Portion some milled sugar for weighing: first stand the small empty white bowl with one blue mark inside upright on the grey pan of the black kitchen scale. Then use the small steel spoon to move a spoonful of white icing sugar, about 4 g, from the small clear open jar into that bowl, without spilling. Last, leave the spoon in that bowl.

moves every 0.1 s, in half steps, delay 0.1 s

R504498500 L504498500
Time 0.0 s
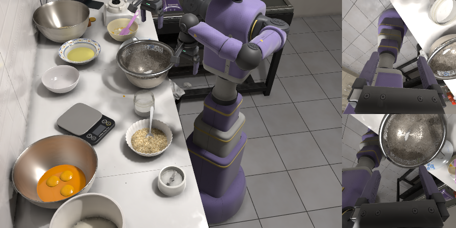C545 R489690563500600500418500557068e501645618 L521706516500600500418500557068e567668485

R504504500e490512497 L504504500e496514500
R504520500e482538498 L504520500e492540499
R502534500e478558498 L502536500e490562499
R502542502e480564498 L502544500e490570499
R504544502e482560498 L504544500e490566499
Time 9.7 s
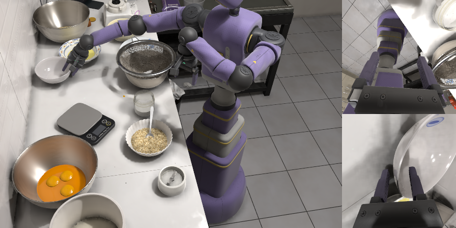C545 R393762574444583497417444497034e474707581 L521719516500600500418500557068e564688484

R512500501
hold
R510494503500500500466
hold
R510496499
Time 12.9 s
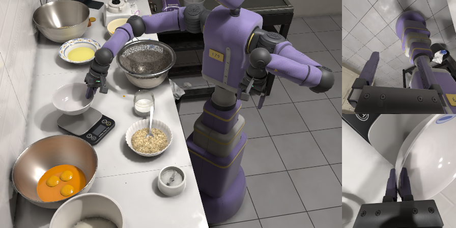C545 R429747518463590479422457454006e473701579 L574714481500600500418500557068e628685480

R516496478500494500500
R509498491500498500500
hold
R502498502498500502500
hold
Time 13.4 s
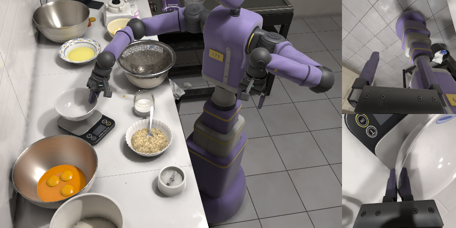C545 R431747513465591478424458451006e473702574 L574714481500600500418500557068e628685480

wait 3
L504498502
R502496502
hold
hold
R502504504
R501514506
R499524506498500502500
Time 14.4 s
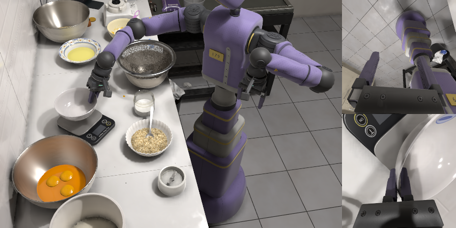C545 R431748513465591477424458451006e473703575 L575714481500600500418500557068e628685481

R497530506
R499528506
R502520504500500502500
R504512502
R504506502500500500525
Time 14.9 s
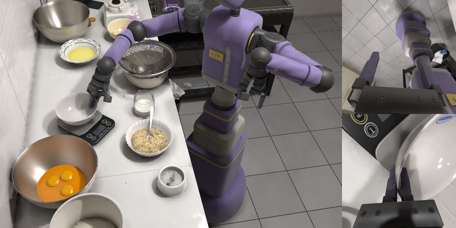C545 R430756514464590476424457451006e474705575 L575714481500600500418500557068e628685481

L504500502
hold
hold
hold
hold
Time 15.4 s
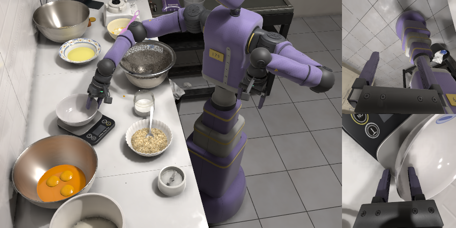C545 R430756514464590476424457451031e474706575 L575714481500600500418500557068e628685481

R508488505
R513474509
R521456512e494478516
R533442515498502498497
R551440513497508494500
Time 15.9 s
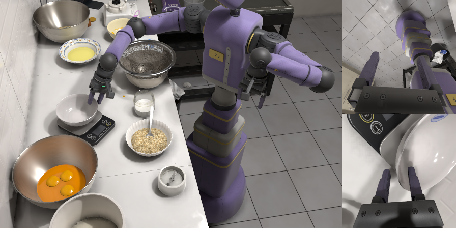C545 R433749516464590476424457451031e473703578 L575714481500600500418500557068e628685481

R567446509497514488500
R584462501494520479500
R597478492493526473500
R606488489491530471500
R612492485489532469497
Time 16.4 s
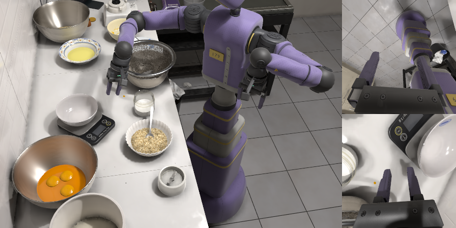C545 R455739516475594477411468469028e473699583 L575714481500600500418500557068e628685481

R614494486489534467500
R610494485491532467500e500506478
R600496486491528471500e500504476
R586496489493524475500
R561496492496518481500
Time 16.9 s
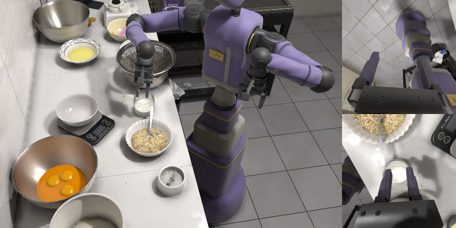C545 R483738512493596472400492499025e473700580 L575714481500600500418500557068e628685481

R539496496497510488500
R520498500497504494500
R508500501498502498500
hold
hold
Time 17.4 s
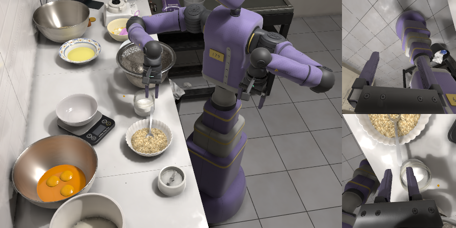C545 R490737511498596471400500506025e473701577 L575714481500600500418500557068e628685481

hold
hold
R500510498
R501524490
R502540484
R500552482
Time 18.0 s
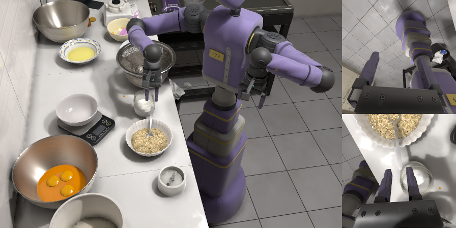C545 R490741509498596471400500506025e473703576 L575714481500600500418500557068e628685481

R501550490
R502542498
R502536502
R502534504
R502526504
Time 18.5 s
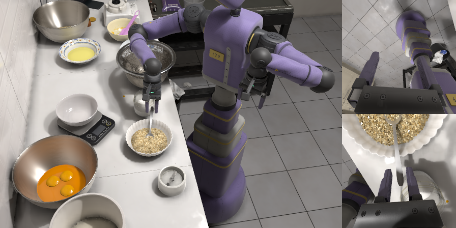C545 R490755507498596471400500506025e475709575 L575714481500600500418500557068e628685481

R500516504
hold
R500500502
R502500502500500500497
R502500502500500500496
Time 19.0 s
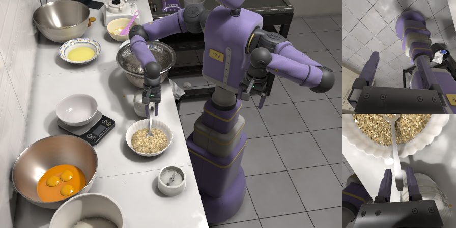C545 R490757507498596471400500506025e475710575 L575714481500600500418500557068e628685481

R502498502
R502498502500500500497
hold
R500498502500500500497
hold
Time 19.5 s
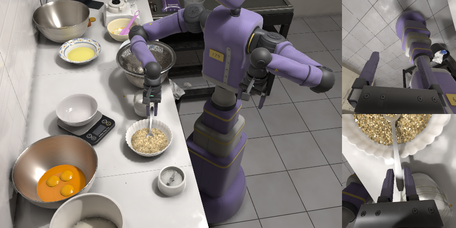C545 R490757507498596471400500506015e475710575 L575714481500600500418500557068e628685481

R500498502498500500497
hold
R502498502500500500497
hold
R502500502
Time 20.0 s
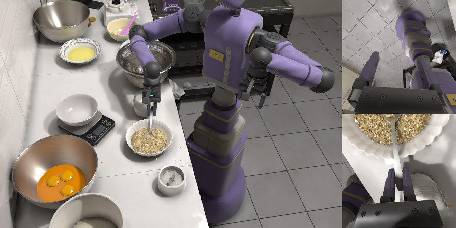C545 R490757507498596471400500506012e475710575 L575714481500600500418500557068e628685481

hold
hold
hold
hold
hold
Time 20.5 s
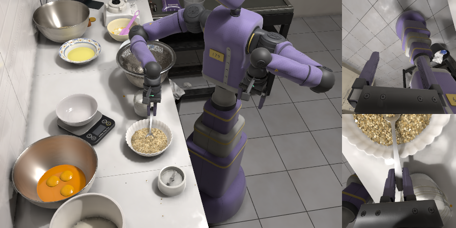C545 R490757507498596471400500506012e475710575 L575714481500600500418500557068e628685481

R500500504
hold
hold
hold
R502494500504500504494
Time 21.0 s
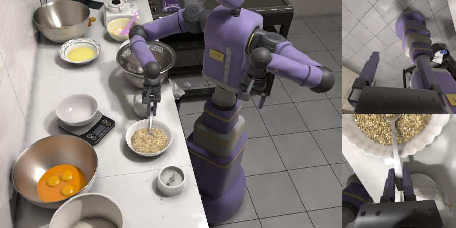C545 R490757507498596471400500506012e475710575 L575714481500600500418500557068e628685481

R504486498509500509494
R507476495514502516494
R511468493520502524500
R511466491523500531500
R511466489524498537500 L502498502
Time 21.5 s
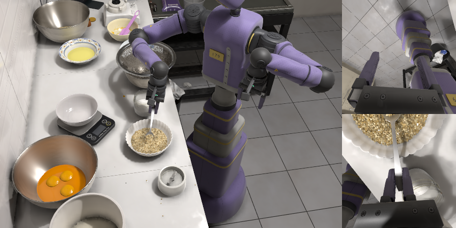C545 R491752506484597483401484506011e476709567 L575714481500600500418500557068e628685480

R513466487528494541500e527468414
R513470487530490543500e533446411
R511472487530488543500e538440420
R509474489530486543500e548446427
R507478489530482541500e555446433
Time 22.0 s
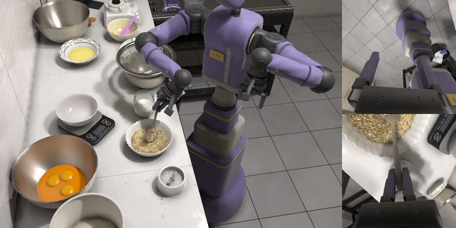C545 R494744501447584506416447489011e484698544 L575714481500600500418500557068e628685481

R507480491530478539500e560450440
R505480490530478539500e566456446
R505480488532478538500e571464451
R507480489532476538500e570478461
R507482491531474535500e555496472
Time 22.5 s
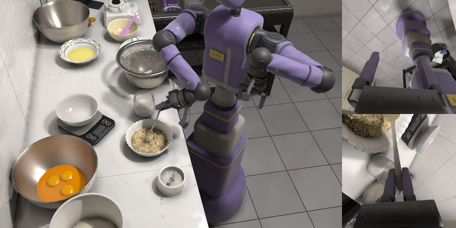C545 R496738497415551513450428451011e505684527 L575714481500600500418500557068e628685481

R503478490531472533500e544504478
R501476490533468532500e536498486
R503476490535468530500
R505474490535468528500
R505476490532468525500
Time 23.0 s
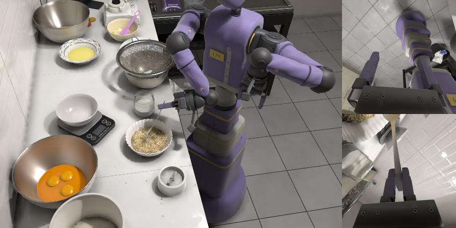C545 R497732493403523499486438423011e513683523 L575714481500600500418500557068e628685480

R503480492530470525500e529484495
R503486494522478518500
R502488496513488511500
R502494500507494507500
R500498504
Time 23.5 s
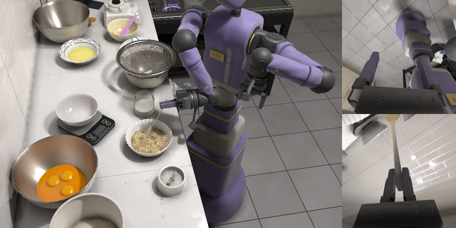C545 R498728491402508482513456411011e519680522 L575714481500600500418500557068e627685480

hold
hold
hold
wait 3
R497498506
hold
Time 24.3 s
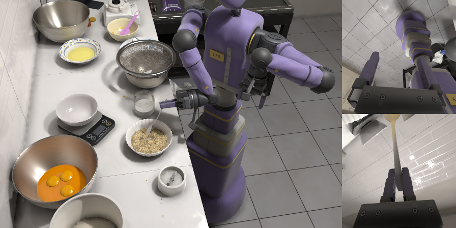C545 R498728491402508482513457411011e519680522 L575714481500600500418500557068e627685480

R500498504
hold
R497494506500502496500
R493486511501504492500
R486472521504510484500
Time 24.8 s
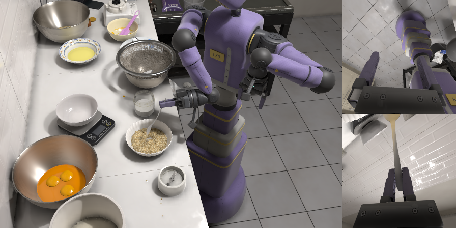C545 R497727492402510483512457410011e518679522 L575714481500600500418500557068e627685480

R476454534507516475500
R465442545510522465500
R458438552510526459500
R453444562511528455500
R451458569513528453500
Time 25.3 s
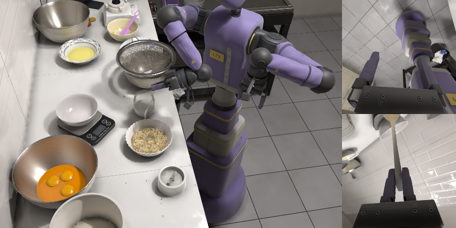C545 R489714502409540502483465408011e505664534 L575714481500600500418500557068e627685480

R450478579513528455500
R447498589513528455500e437496584
R449510589512526459500e445506581
R455516582510524463500
R467514565509520471500
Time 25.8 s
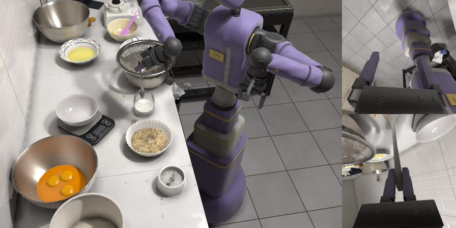C545 R475711523437572528451489414011e487659558 L575714481500600500418500557068e628685481

R477510546506514481500
R487506527503506490500
R497502512502502496500
hold
R502498502
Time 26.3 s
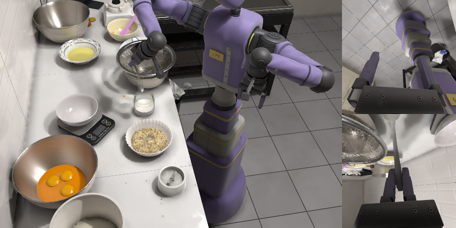C545 R471714532449579535443500418011e481662568 L575714481500600500418500557068e628685481

hold
R500504504
R500516504
R502530502
R502546502
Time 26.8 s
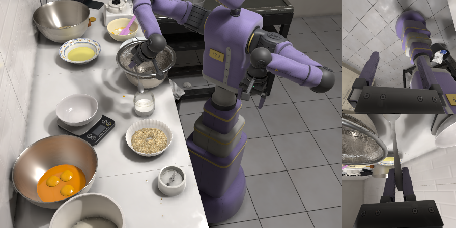C545 R471717532449578536443500418011e481664567 L575714481500600500418500557068e628685481

R502554502500500502500
R502556502
R500550502500500498500e496520481
R500540504498500496500e497516488
R500532504495500493500e492518501
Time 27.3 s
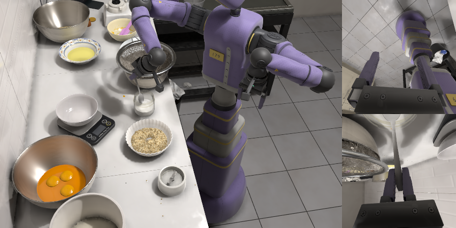C545 R470731532449578536442501418011e479669563 L575714481500600500418500557068e628685481

R497526506491500489500e489522513
R495522506489500487500e486524523
R495518508488500483500e482530534
R495514508484500478500e484532541
R495514506484500478500e488526539
